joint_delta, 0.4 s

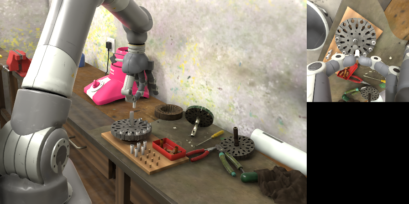R joints -49 30 -3 85 -20 76 -14, 466 445 161, 0 0 -100, 77 63 0, 4, tips 0 -16 159, 30 111 168, 0 11 161, -30 111 168. Torso joints 631. Camera -4 -672 611, 41 84 -35, 91 -42 5

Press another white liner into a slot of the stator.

R540584592400432524127496t500505497i500497502m500492496r500488506
